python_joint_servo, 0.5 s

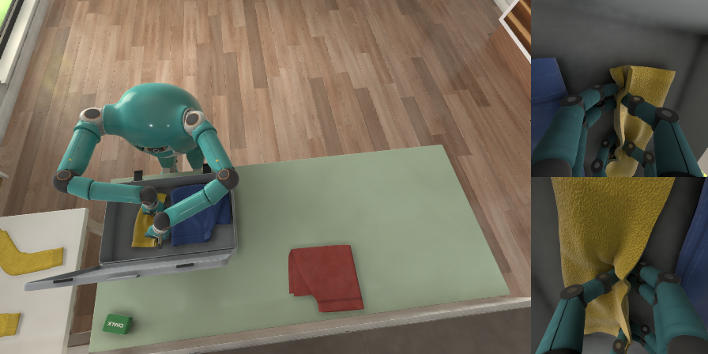R joints 130 30 -91 96 98 -88 -8, 449 25 24, 5 -21 -98, -15 96 -22, 0, tips 0 -6 141, 12 11 145, -12 10 144. L joints 117 62 -86 98 -75 56 -23, 558 55 36, 8 -42 -90, 15 -89 43, 0, tips 0 8 143, 12 -10 145, -12 -9 145. Torso joints 341. Base. Camera 804 559 1269, -42 -1 -91, -3 100 0
right.servo_j([2.271, 0.528, -1.594, 1.669, 1.712, -1.529, -0.132])
right.gripper.move(0.000)
right.move_thumb(0.000, -0.006, 0.141)
right.move_index(0.012, 0.011, 0.145)
right.move_middle(-0.012, 0.010, 0.144)
left.servo_j([2.040, 1.082, -1.495, 1.714, -1.305, 0.974, -0.397])
left.gripper.move(0.000)
left.move_thumb(0.000, 0.008, 0.143)
left.move_index(0.012, -0.010, 0.145)
left.move_middle(-0.012, -0.009, 0.145)
torso.move(0.341)
base.move(0.000, 0.000, 0.000)

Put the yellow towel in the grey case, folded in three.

right.servo_j([2.290, 0.532, -1.585, 1.663, 1.738, -1.568, -0.142])
right.move_thumb(0.000, 0.011, 0.131)
right.move_index(0.012, -0.007, 0.137)
right.move_middle(-0.012, -0.006, 0.137)
left.servo_j([2.094, 1.040, -1.505, 1.680, -1.304, 1.058, -0.373])
left.move_thumb(0.000, -0.012, 0.131)
left.move_index(0.012, 0.009, 0.136)
left.move_middle(-0.012, 0.007, 0.136)
